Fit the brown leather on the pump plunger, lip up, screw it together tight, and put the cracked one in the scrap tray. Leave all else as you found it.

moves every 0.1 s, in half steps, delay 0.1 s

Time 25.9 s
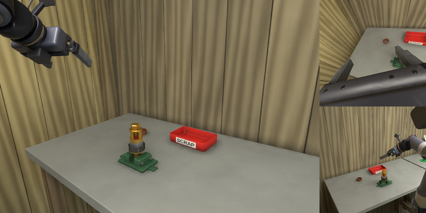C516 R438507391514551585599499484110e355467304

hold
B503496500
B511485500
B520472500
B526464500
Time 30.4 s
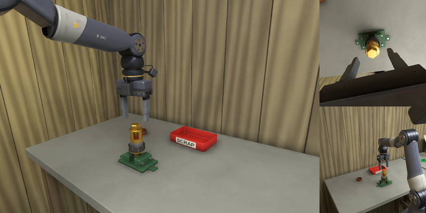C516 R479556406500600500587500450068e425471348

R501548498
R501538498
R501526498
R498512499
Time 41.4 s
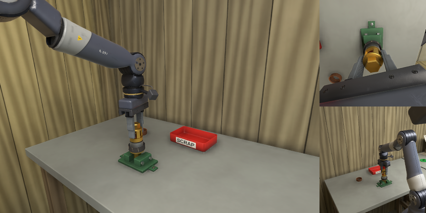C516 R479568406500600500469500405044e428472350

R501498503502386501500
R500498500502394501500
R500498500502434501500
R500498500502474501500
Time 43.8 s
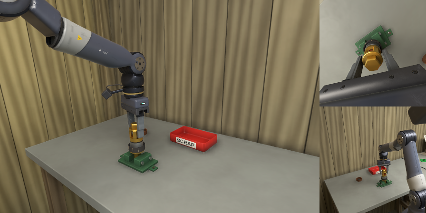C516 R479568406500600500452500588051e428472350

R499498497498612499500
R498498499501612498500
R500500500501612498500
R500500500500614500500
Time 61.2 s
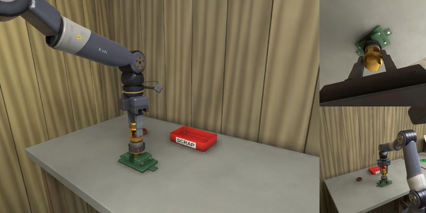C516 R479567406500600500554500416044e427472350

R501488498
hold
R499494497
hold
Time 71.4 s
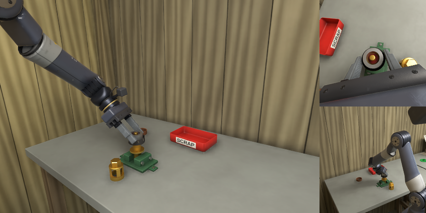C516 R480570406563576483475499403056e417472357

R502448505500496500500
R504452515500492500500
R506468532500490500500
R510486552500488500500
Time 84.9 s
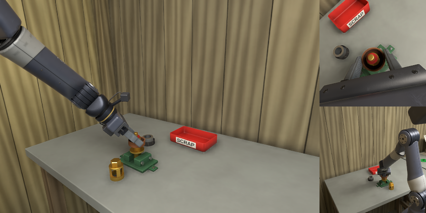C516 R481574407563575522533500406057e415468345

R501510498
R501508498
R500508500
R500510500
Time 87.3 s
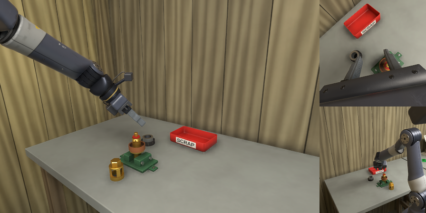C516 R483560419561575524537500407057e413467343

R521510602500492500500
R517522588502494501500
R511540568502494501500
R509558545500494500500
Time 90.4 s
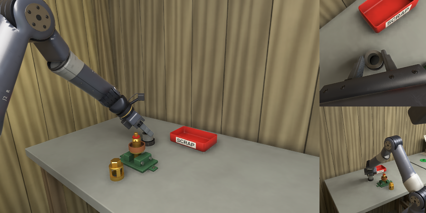C516 R487582444558576530546500411044e425481370

R501488498
hold
hold
hold
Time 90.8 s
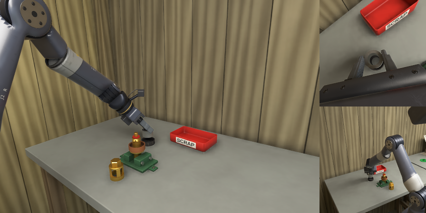C516 R487579444558576530546500411044e425480368

hold
hold
R497498496
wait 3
R501482498
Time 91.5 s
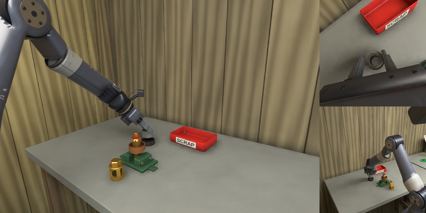C516 R487579444558576530546500411044e424480368

R501466498500502500500
R500446496500504500500
R497436492500504500500
R496430480501504498500
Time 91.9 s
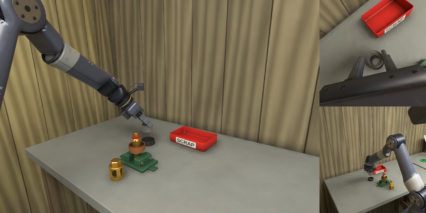C516 R487571443558576529544500410044e423478366

R494436466501506498500
R491448446500506500500
R486460429500506500500
R482474413500506500500
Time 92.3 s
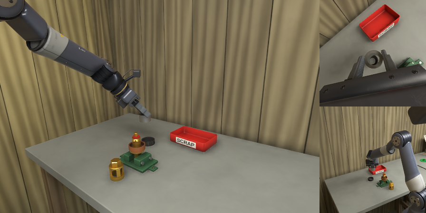C516 R485559435560576526541500409044e418472356

R481484404500508500500
R481490404500508500500
R483496412500506500500
R486508433500504500500
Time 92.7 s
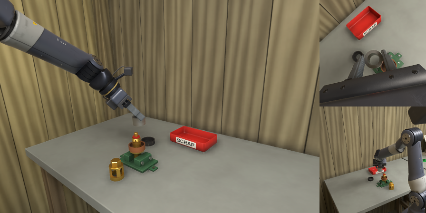C516 R482556415561576524536500407044e412466341

R493520456500504500500
R496526476
R498526490500502500500
R499518497
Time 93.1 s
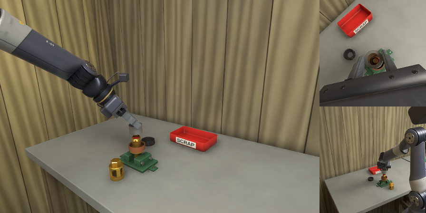C516 R480560406561576523534500406044e409465335

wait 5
R500498500
hold
R500498500
hold
hold
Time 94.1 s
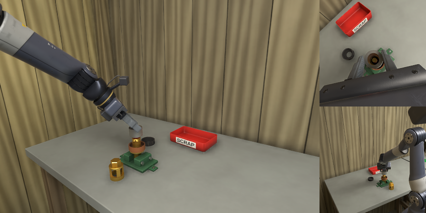C516 R480562407561576522534500406044e410465337

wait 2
R501500498
R501504498
R501508498
R500510500
R500510500
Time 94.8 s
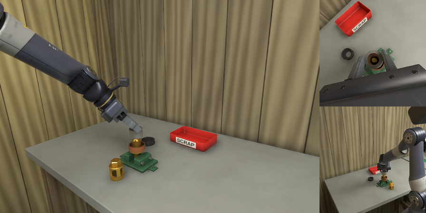C516 R480563406562576522534500406044e411465337

R498510499
R499510497
R499510497
R501508498
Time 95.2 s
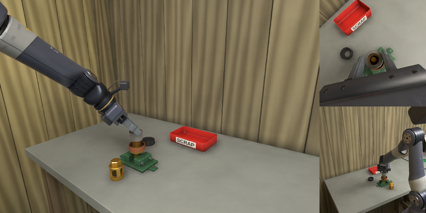C516 R480566407561576522534500406044e411466339

R500508500
R500508500
R500508500
R501508498
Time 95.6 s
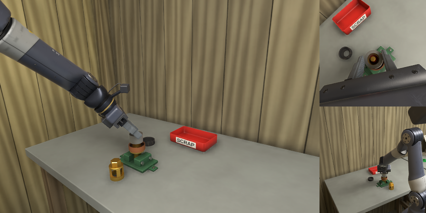C516 R480568407561576522534500406044e412466340

R499510497
R499510497
R500508500
R500508500
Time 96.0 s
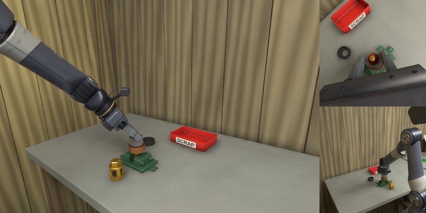C516 R480570406561576522534500406044e413466342

R500508500
R499510497
R499510497
R501510498
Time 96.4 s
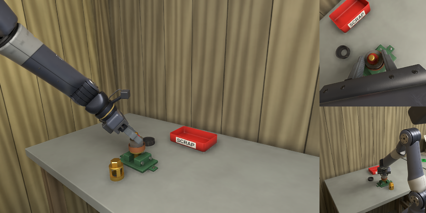C516 R480572407561576522534500406044e414467343

R500508500
R498506499
hold
R500498500
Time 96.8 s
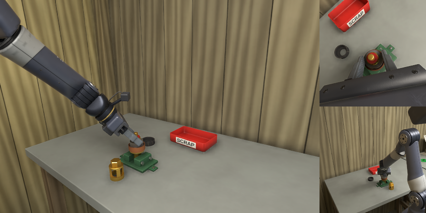C516 R480574407562575522534500406044e415467345

R501498498
hold
hold
hold
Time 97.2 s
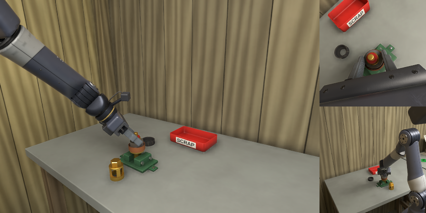C516 R480574407561576522534500406044e415467344

hold
R500500500500500500511
hold
hold
hold
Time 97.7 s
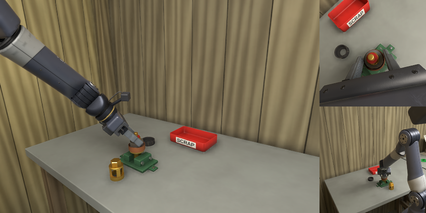C516 R480574407561576522534500406055e415467345

R501498498
R501488498
R501474498
R499460497
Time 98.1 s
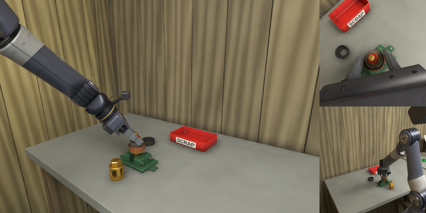C516 R480572407561576522534500406055e415467344

R498452499
R499454497497500505500
R495460496494498513505
R491476487491496518500
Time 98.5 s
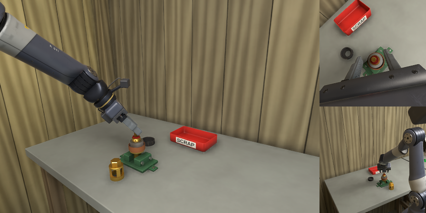C516 R480563406559578521534500406055e411465338

R485492477490494520500
R478508467488494525500
R472522462488492530500
R469528458487492531500
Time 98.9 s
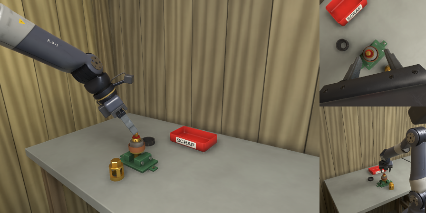C516 R476562401545588517538498408060e409465334

R468530455486492533500
R468528457486490533500
R471528459484490532500
R472530462485492531500
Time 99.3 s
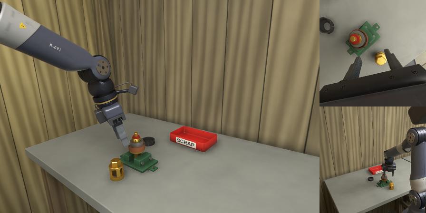C516 R470568392522597510545499411060e411465333

R474532467488492530500
R482526478490494524500
R492520489492496516500
R497512496
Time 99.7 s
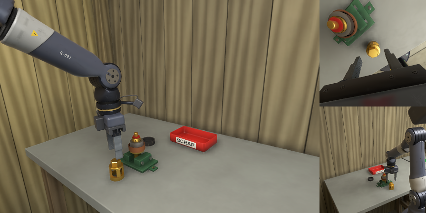C516 R465575386502600501550500413060e416466336

R501504498499500502500
R501500498
hold
hold
hold
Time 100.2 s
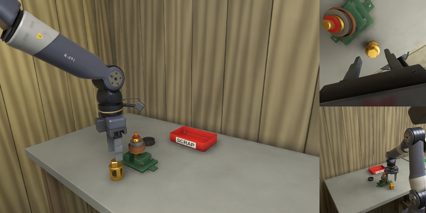C516 R465576386500600500550500413060e417466338

R500506500
R500516500
R500530500
R498540499
R500544500
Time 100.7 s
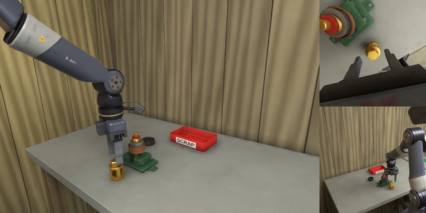C516 R465579386500600500550500413060e419467340

R501542498
R501534498
R500522500
R500508500500500500500
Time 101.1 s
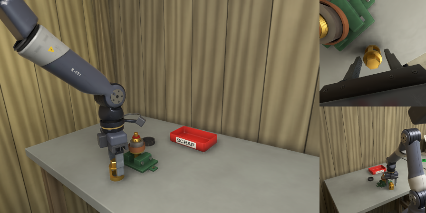C516 R465588386500600500550500413060e424469344

hold
R499500497500500500479
hold
hold
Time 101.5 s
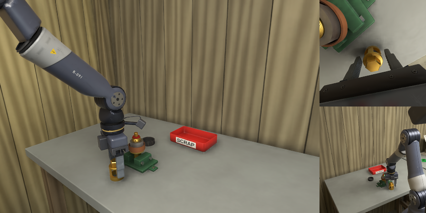C516 R465590386500600500550500413056e424469345

R500498500
hold
hold
R500498500500500500494
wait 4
R501482498
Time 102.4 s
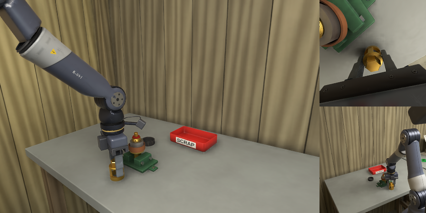C516 R465590386500600500550500413044e424470345

R501464498500498500500
R500444500
R500428500500496500500
R500422500
